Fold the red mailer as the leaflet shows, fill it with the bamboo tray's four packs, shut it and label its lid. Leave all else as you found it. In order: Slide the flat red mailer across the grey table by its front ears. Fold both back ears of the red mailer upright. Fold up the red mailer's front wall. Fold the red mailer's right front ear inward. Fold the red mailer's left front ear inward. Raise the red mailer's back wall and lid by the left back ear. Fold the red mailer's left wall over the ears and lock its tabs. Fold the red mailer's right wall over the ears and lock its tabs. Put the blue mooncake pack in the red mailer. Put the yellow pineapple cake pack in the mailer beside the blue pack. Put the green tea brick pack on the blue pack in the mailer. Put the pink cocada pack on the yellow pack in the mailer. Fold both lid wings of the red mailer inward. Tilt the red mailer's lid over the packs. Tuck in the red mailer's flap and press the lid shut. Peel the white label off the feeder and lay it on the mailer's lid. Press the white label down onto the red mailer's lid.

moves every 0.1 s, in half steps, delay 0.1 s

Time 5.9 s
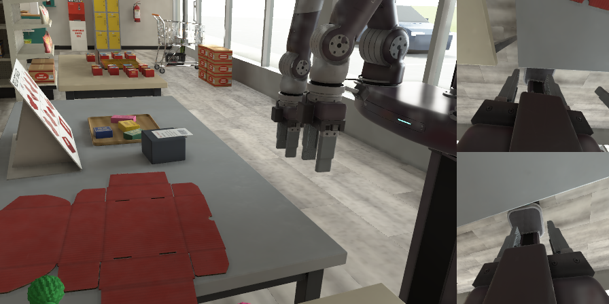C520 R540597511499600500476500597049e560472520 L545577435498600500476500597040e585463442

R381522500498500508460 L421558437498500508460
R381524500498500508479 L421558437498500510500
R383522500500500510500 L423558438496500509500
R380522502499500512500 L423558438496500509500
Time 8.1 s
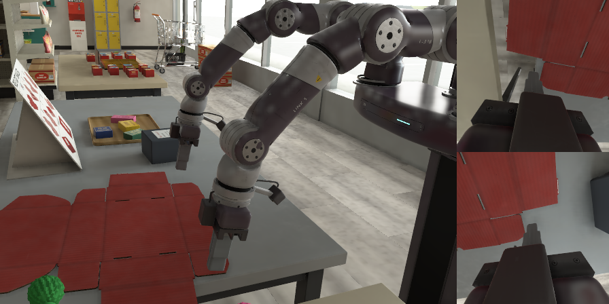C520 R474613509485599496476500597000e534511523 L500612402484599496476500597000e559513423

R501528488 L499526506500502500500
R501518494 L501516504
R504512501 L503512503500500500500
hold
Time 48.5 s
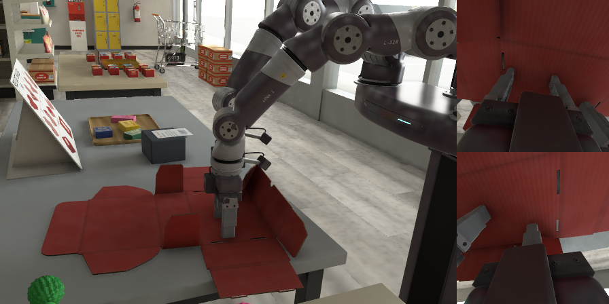C520 R506614483507600500477501597000e543506505 L504618448500600500479500598076e555514449

R447492491502500509500 L501484494500496500500
R468494494 L499480496
hold
hold
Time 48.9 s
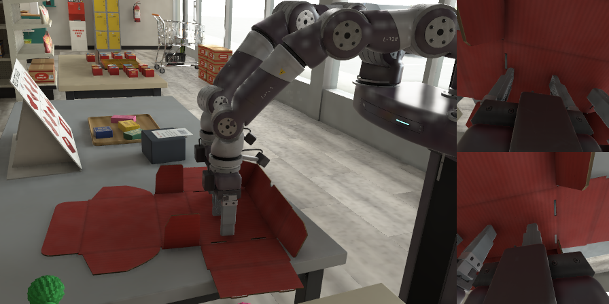C520 R498614482503600501477500597000e542509505 L504615448500600500477500597076e555511449

hold
hold
hold
R498504501500500502540 L512456493505500495460
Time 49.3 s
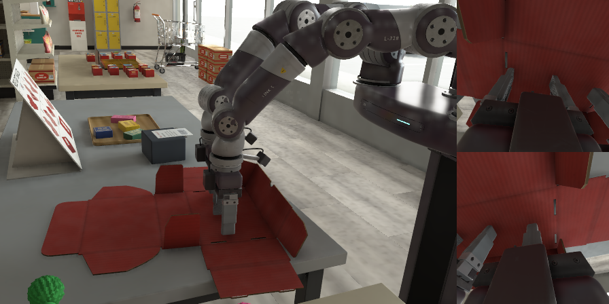C520 R498613482503600501477500597000e542508505 L504615448500600500477500597076e555511449

R495510503499500504540 L522414485511500490460
R493514502497500505540 L525392481513500489460
R495514503497500505536 L529400482511500488463
R497514503 L537436482506500491500
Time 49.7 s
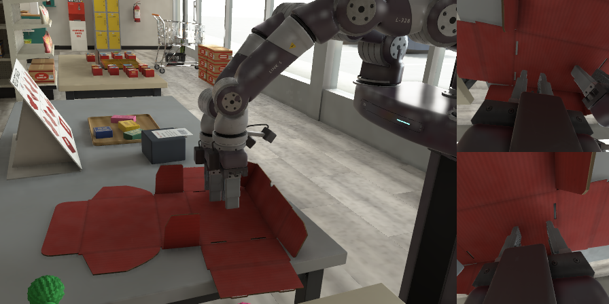C520 R497616482500600500477500597076e541510506 L508596444507599508477494597000e559497444

R500512502 L552476480
R500508500 L579494470497500497500
R502506500 L600496461495500497500
R504504501 L611496457495500497500
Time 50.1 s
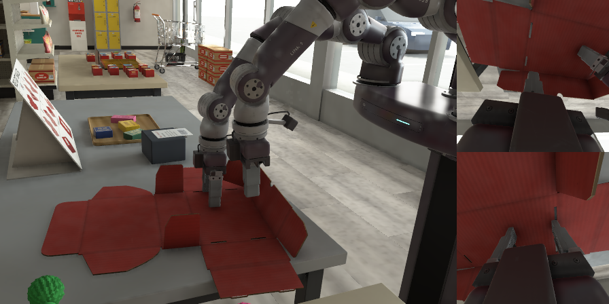C520 R496618482500600499477501597076e541512506 L521593439509599507477495597000e564489442

R504506501 L611500457495500497500
R502508500 L607512460495500497500
R502510500 L593532463494500499500
R502514500 L559568477
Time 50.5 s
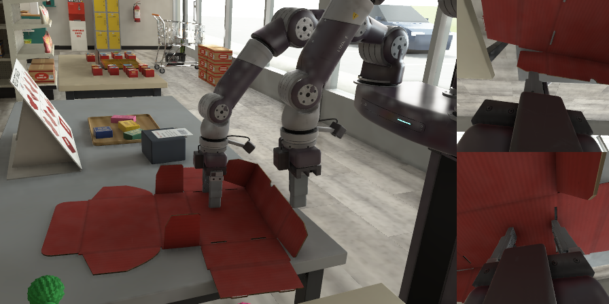C520 R496619482500600500477500597076e541513506 L545596430509599503477499597000e574479436

R502516500 L525596492
R501520502 L504592499
R501522502 L496568499
L483538496497500505500
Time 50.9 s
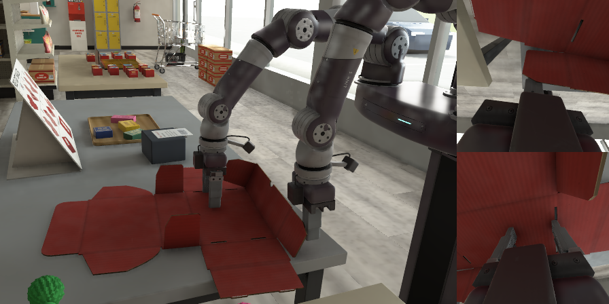C520 R496619482500600500477500597076e541514506 L548614429510599503477500597000e567492433

L465514491497500512500
L446502485498500516500
L431500479502500519500
L424498483511500515500
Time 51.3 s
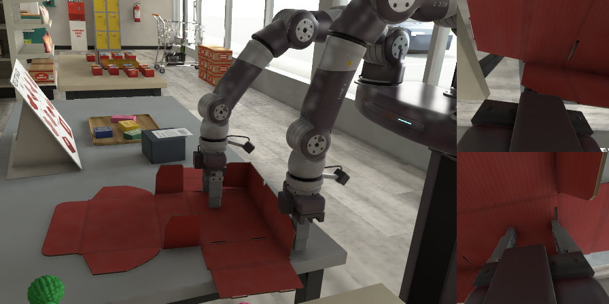C520 R496619482500600500477500597076e541514506 L538616426500600502477498597000e566496432

L425492496520500509500
L430490518517500504500
L436490536510500500500
L446492551505500495500
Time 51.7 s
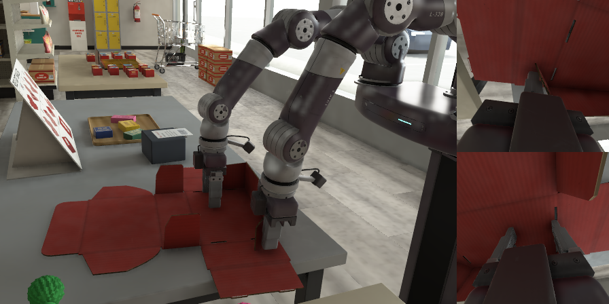C520 R496619482500600500477500597076e541514506 L524614428496599513477487596000e563500431

L461494560502502492500
L478500567495502486500
L493504570490502483500
L512506569489500487500
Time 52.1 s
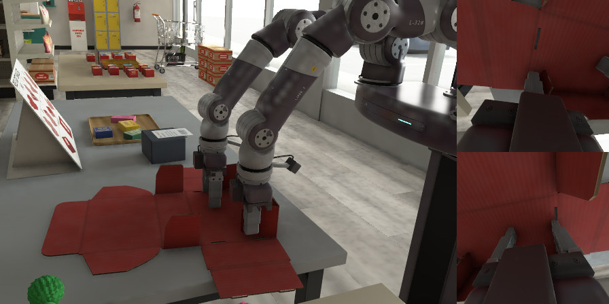C520 R496619482500600500477500597076e541514506 L518614441506599510477492597000e559504441

L528506562492500492500
L534506547
L527502531498500500500
L517502514
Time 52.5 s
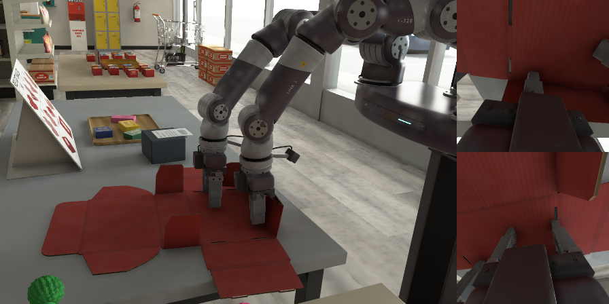C520 R496619482500600500477500597076e541514505 L524615451509599505477497597000e559502449

L509500504500500498500
hold
hold
hold
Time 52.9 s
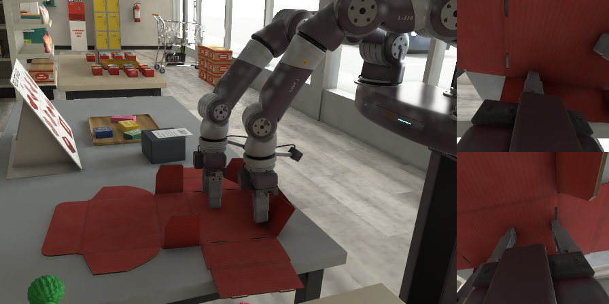C520 R496619482500600500477500597076e541514506 L525615452509599505477497597000e559501449

hold
L483500494500500500500
L460496488497500503500
L431490481494500507500
L414484475494504507500
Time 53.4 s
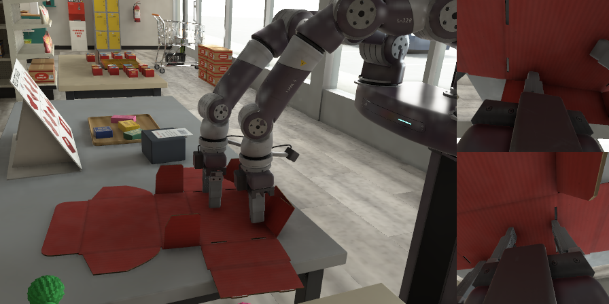C520 R496619482500600500477500597076e541514506 L519614450508600504477498597000e558504449

R502520500 L414468471496522509500
R502518500 L425450471497542512500
R502510500 L437434472501560515500
R504502501 L447430471501572515500
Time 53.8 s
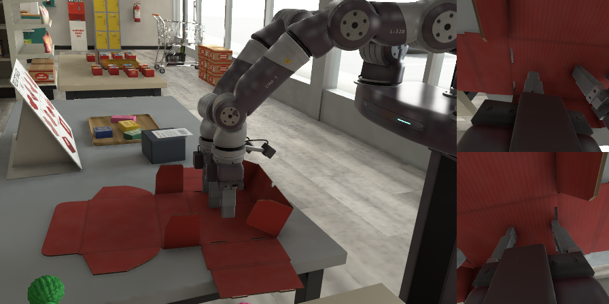C520 R496619482500600500477500597076e541513505 L502606445501600501498499600000e556506446

R504494501 L450434469497576514500
R504486499 L446444468492574515500
R509478490 L445464464486572515500
R517478480500500500500 L441482457481572520500
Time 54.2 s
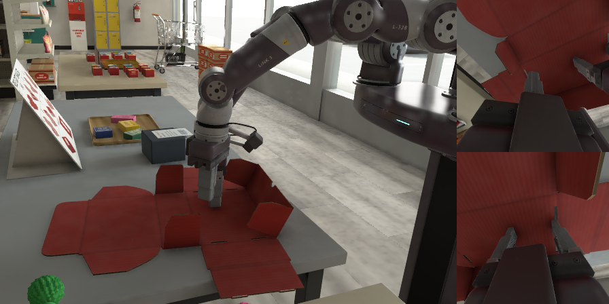C520 R496617482500600500477500597076e542510505 L490594438492600500550504587000e556504443

R525484467 L435496455476570521500
R531492456 L433502455474570522500
R532494452 L431508454473568524500
R532494454 L436514458476564523500
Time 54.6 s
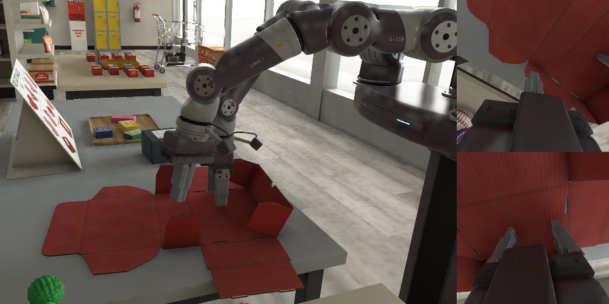C520 R501614474500600500477500597076e545508500 L476593428475597493584525549000e554513440

R527494463 L457532473484544517500
R521496474 L482546487492522508500
R512498486 L497536497
hold
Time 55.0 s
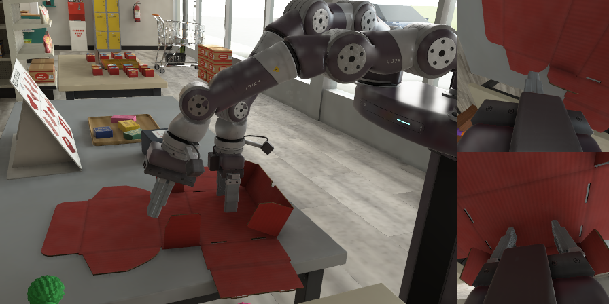C520 R506614467500600500477500597076e548508497 L469600423465593492591536521000e554523438

L501500502500500502500
hold
hold
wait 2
L505498503
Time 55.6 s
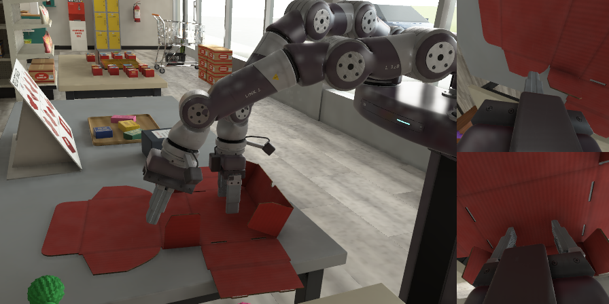C520 R506614467500600500477500597076e548508497 L468601423464593492590537521000e554524438

hold
hold
hold
L506498501
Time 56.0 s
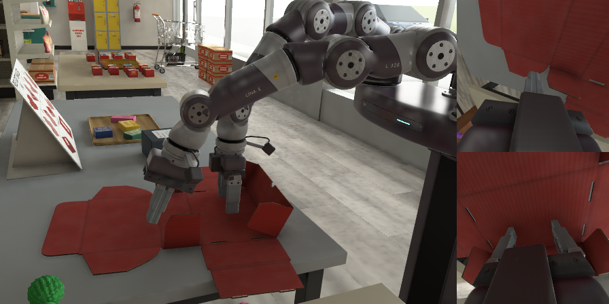C520 R506614467500600500477500597076e548508497 L468601423464593491590537521000e554523438

R505498503 L508498502 B502500500
R511498505e502500500 L511498505e498480500 B504501500
R515498506e502502500 L515498506e500472502 B507501500
R517500506 L519500507 B509501499
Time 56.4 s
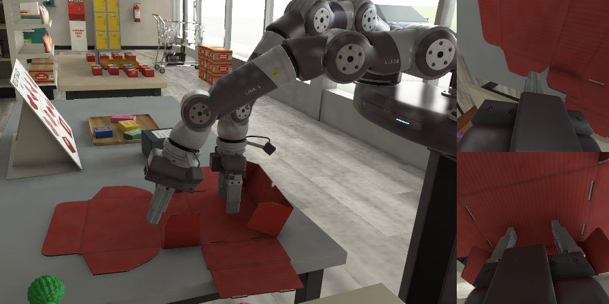C520 R507614467500600500477500597076e547507496 L469601423464593491590537521000e552519438

R521500507 L523500508 B511501499
R522498510 L525496508 B512502499
R528498511 L529496509 B513502499
R531498509 L531498509500498500500 B514502499
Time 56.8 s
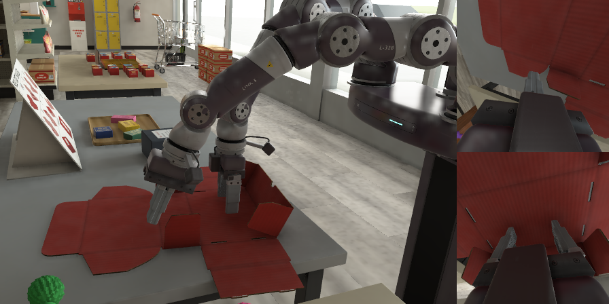C520 R506614467500600500478500597076e544504495 L469601423464593492590537521000e549511437

R531498509 L533498510 B515502499
R532498512 L533498510 B516503499
R532498512500498500500 L532498512 B516503499
R533498510 L532498512 B516502499
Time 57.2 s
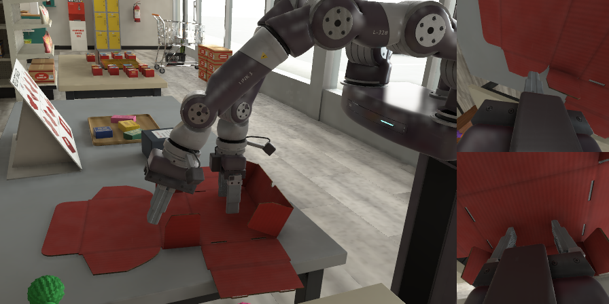C520 R506614467500600500477500597076e540500492 L469601423464593491590537522000e544505435

R532500512 L533498510 B516502500
R530498513 L530496511 B515502500
R526498510 L528498511 B513502499
R525498508 L527500508 B512502499
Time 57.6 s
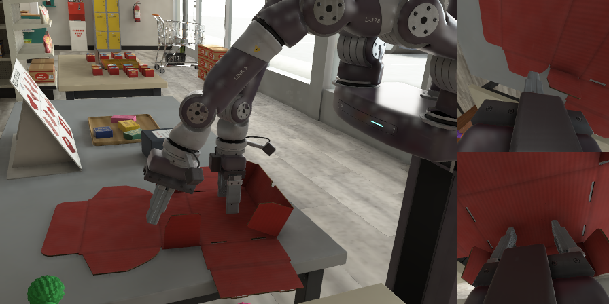C520 R506614467500600500477500597076e537497490 L469601423464593492590537521000e540500434

R523498507 L523498507 B511502499
R519498507 L519498507 B509501499
R513500505 L515498506 B507501500
R511500505 L509496504 B505501500
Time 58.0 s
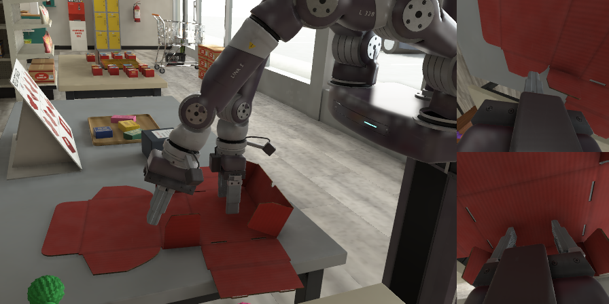C520 R506614467500600500477500597076e534495489 L469601423464593492590537521000e538497433

L507498504
hold
hold
hold
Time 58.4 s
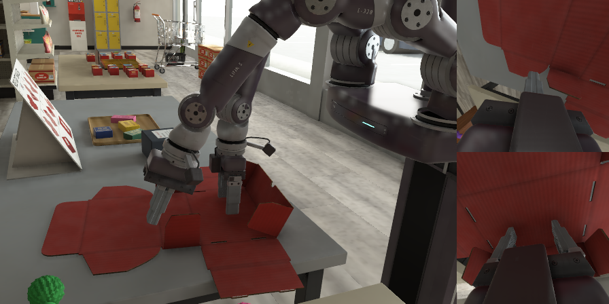C520 R506614467500600500477500597076e534495489 L469601423464593492590537521000e537497433

hold
R501516502 L500512502
R501530502 L501524502
R501530502 L505526503
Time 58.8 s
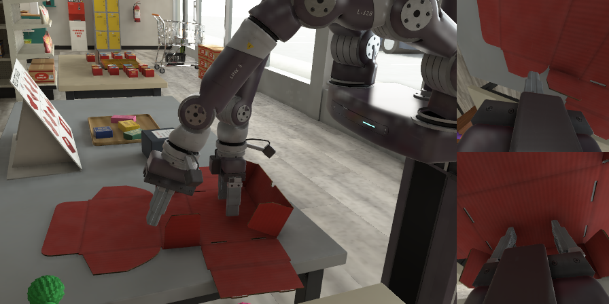C520 R507617467500600500477500597076e533498488 L469603423464593492591537521000e536499433

R502520500 L507518504
R502516500 L509508504
R502522500 L511500505
R502524500 L521490505
